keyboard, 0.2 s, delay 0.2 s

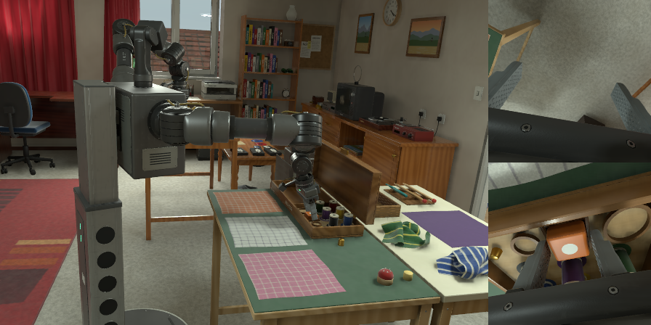R 284 597 1470, 29 96 6, -21 0 98, 50. L -291 325 1962, 0 100 0, -51 0 86, 110. Base. Camera 642, 1 27 96, 100 -5 0

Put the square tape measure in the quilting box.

R> a3 r21 s1
